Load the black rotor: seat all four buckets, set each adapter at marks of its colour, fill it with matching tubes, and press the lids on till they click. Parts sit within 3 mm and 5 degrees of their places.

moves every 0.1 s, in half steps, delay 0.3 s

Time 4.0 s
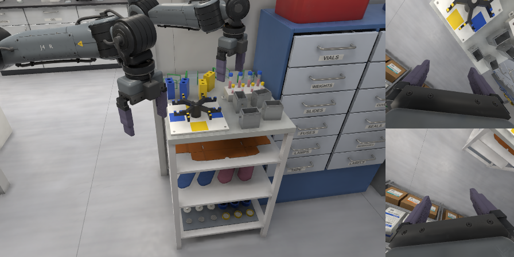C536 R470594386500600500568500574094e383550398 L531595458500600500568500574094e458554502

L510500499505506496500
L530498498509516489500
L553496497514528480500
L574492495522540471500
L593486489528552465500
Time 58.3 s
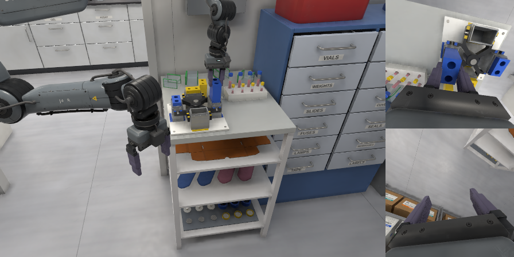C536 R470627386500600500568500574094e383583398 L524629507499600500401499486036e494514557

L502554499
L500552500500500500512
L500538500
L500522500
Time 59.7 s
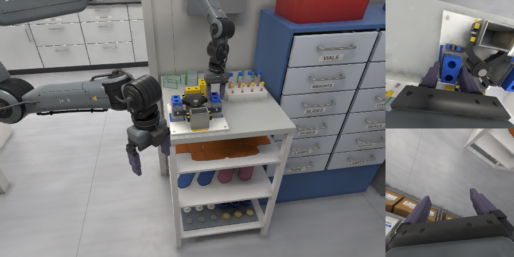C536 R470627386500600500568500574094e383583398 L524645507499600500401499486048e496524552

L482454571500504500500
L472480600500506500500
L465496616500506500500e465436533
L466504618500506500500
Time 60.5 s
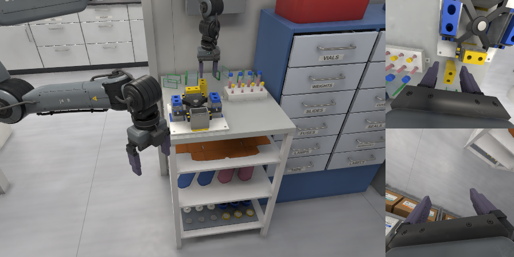C536 R470627386500600500568500574094e383583398 L516631535499600500400499491051e486499565

L499528508
hold
L498500501
hold
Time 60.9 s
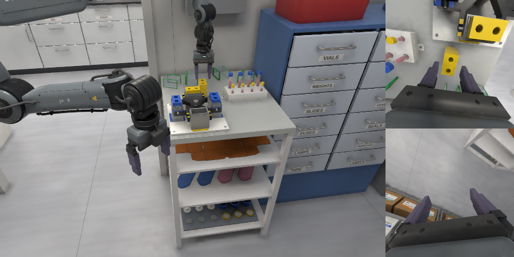C536 R470627386500600500568500574094e383583398 L512641549499600500400499494051e487502564

hold
hold
L501514502
L501528502
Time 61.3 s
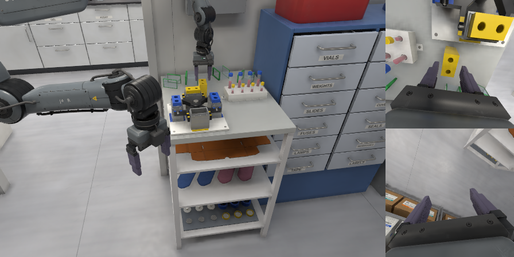C536 R470627386500600500568500574094e383583398 L512643550499600500400499494051e487503564

L499532498
L500528500500500500460
L500518500500500500460
L500506500500500500460
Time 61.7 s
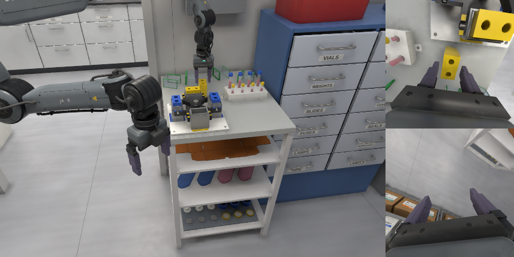C536 R470627386500600500568500574094e383583398 L512647550499600500400499494051e488506563

hold
L500500500500500500461
hold
L500496500
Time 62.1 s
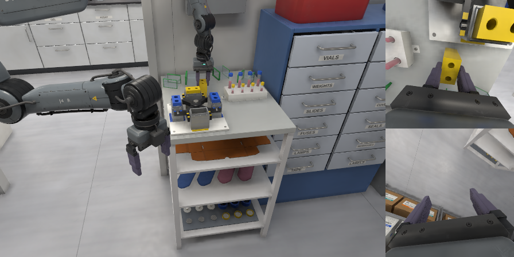C536 R470627386500600500568500574094e383583398 L512650550499600500400499494037e489509562

L502482499
L505462496500498500500
L520436480500486500500
L535416457500472500500
L550408429500456500500
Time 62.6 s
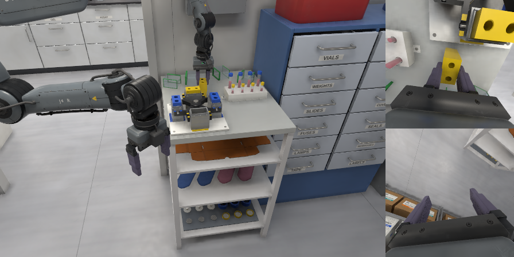C536 R470627386500600500568500574094e383583398 L512647549499600500400499494037e489508563

L555412411500442500500
L547422405500434500500
L533436403502434499500
L518462404502434499500
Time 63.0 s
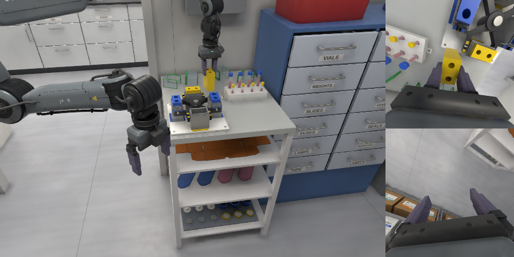C536 R470627386500600500568500574094e383583398 L520629538499600500405499467036e486499565

L503486405500434500500
L486498407500434500500
L472500408500434500500
L456500409500432500500
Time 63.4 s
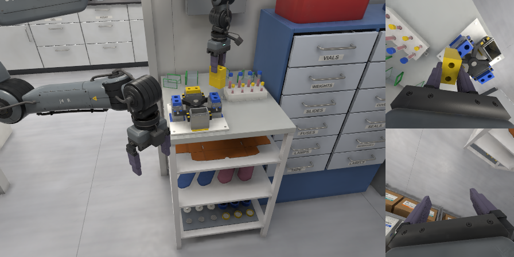C536 R470627386500600500568500574094e383583398 L527617517500600500434500425036e489502563

L443502412500434500500
L434510420500440500500
L435522432500446500500
L452532456498464501500
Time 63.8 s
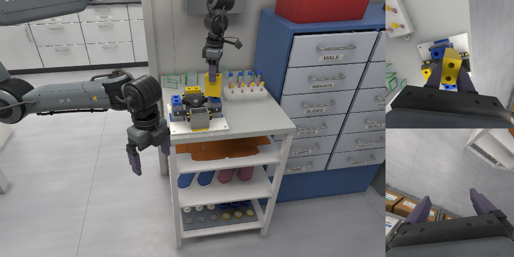C536 R470627386500600500568500574094e383583398 L519617496500600500479500402036e495512557

L473534478498482501500e509522482
L492520494
L500504497
hold
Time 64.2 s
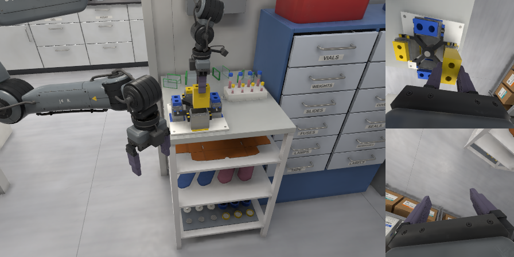C536 R470627386500600500568500574094e384583398 L507623483500600500513500401036e498522550

hold
L498504501
L497508503
L498516501
L500520500
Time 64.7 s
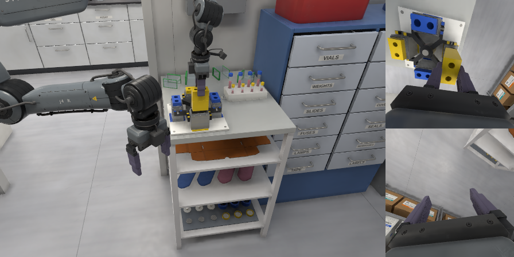C536 R470627386500600500568500574094e383583398 L506625483500600500514500401036e499524549

L500512500
hold
hold
L500508500
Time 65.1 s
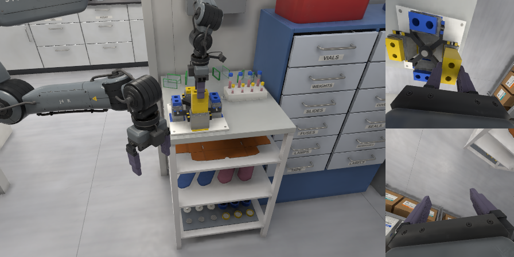C536 R470627386500600500568500574094e383583398 L506628483500600500514500401036e499525548

L500518500
L500534500
L500548500
L498552501
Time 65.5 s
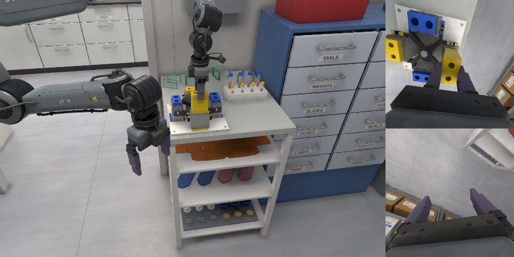C536 R470627386500600500568500574094e383583398 L506629483500600500514500401036e499526548

L497550500500498500512
L500538500
L500524500
L500510500
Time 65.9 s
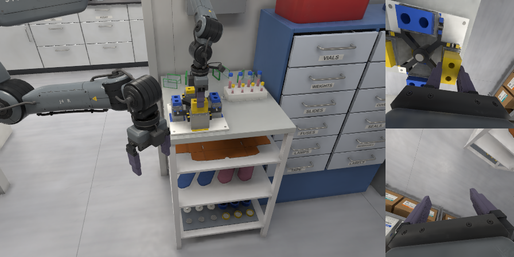C536 R470627386500600500568500574094e383583398 L506639483499600500514500401036e499530546

hold
hold
hold
hold
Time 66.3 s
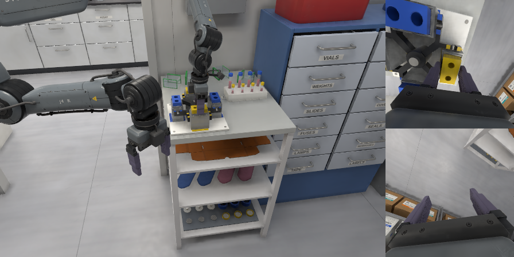C536 R470627386500600500568500574094e383583398 L506645483499600500515500401048e499534544

L500480500
L501460502500500500485
L506450508498496501500
L510452521500488503500
L523472549499472508500
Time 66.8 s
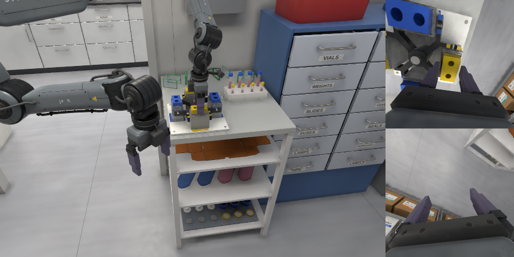C536 R470627386500600500568500574094e383583398 L506642483499600500515500401048e499533545

L539492577496454514500
L549500595495444515500
L554500601492438515500
L556500602489436515500
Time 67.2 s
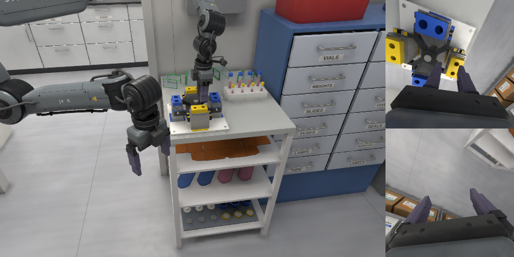C536 R470627386500600500568500574094e383583398 L510634491495600498531500405034e498525550

L557498604489438512500
L557498601488438510500
L559500600485438510500
L560500601484436509500
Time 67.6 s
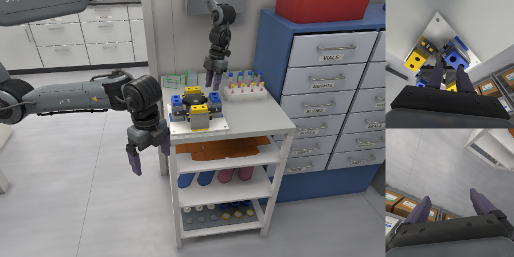C536 R470627386500600500568500574094e383583398 L522634513487598487571500430033e493514558

L561498600484436506500
L560498598484438503500
L559500594484442500500
L545500572489456499500
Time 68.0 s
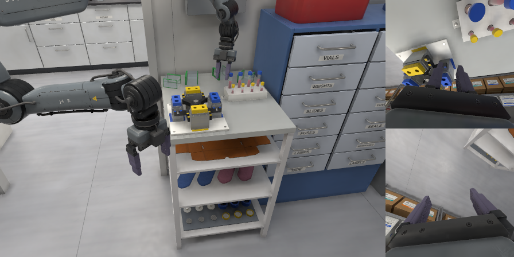C536 R470627386500600500568500574094e383583398 L535634536491595470596501472033e491509561

L528500545492470499500
L514502520
L502502506
hold
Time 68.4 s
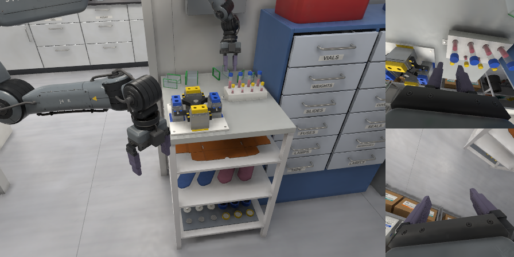C536 R470627386500600500568500574094e383583398 L546633554503591459599501510033e490512561

hold
L500518497
L500538497500498500500
L499546496
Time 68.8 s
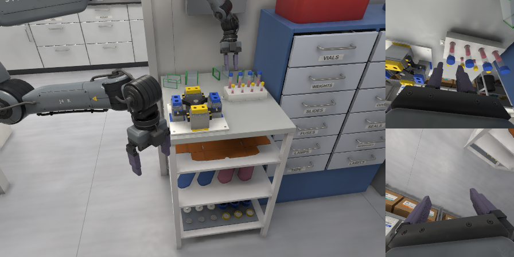C536 R470627386500600500568500574094e383583398 L547634556505591458599501514033e490513561

L499540498500500500467
L500522500
L500508500
L501500502
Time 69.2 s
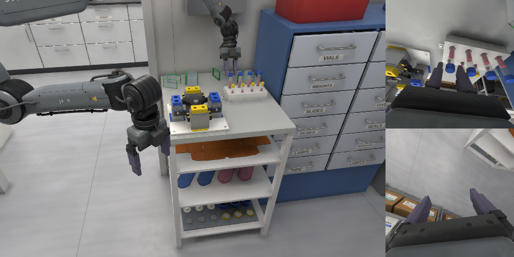C536 R470627386500600500568500574094e383583398 L547641555505591458599501514033e491520559

hold
hold
L500496500
L500480500
L500460500
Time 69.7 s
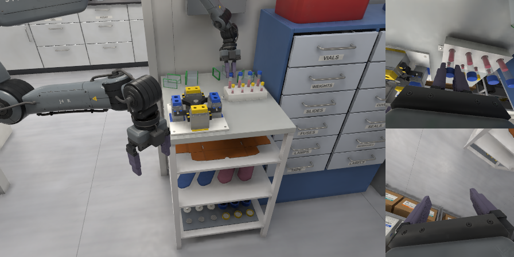C536 R470627386500600500568500574094e383583398 L547643556505591458599501514021e491523558

L500436500
L497416497500502500500
L482406481500508500500e477412525
L460410463498514501500e465406524
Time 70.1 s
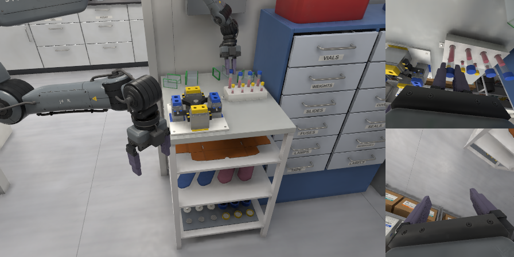C536 R470627386500600500568500574094e383583398 L547637555506591458599501514021e491518560

L435428442498522501500
L418448425500528503500
L412472418498530501500
L409492417498532501500
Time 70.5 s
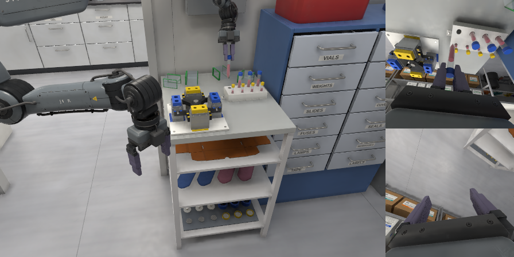C536 R470627386500600500568500574094e384583398 L541617550503591458600500507021e486498565

L409500417498532501500
L410500419498532501500
L413498419500530500500
L410500419500530500500
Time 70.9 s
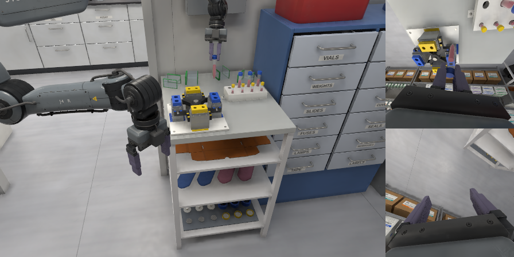C536 R470627386500600500568500574094e384583398 L521612532493591459599500483021e481485566

L410500419498532501500
L411500421498530501500
L418500425500528500500
L426502434500526500500
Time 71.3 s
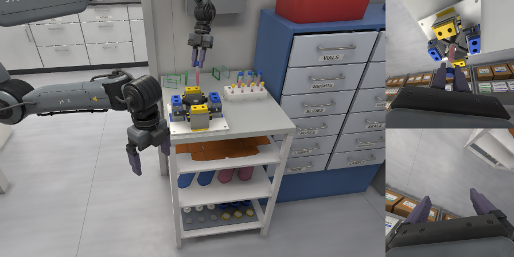C536 R470627386500600500568500574094e384583398 L501612513483591461592500460021e481482565

L448514455500518503500
L471524475500510503500
L489516491500504500500
L499504498
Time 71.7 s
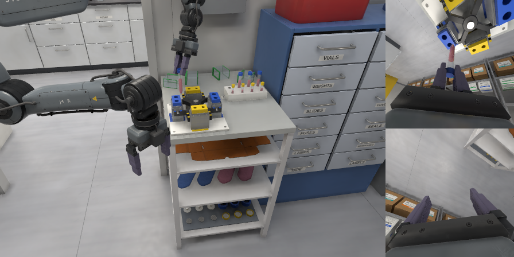C536 R470627386500600500568500574094e384583398 L484613498475591466582500442021e485487564

hold
hold
L499508498
L497516500
L497522500501500502500
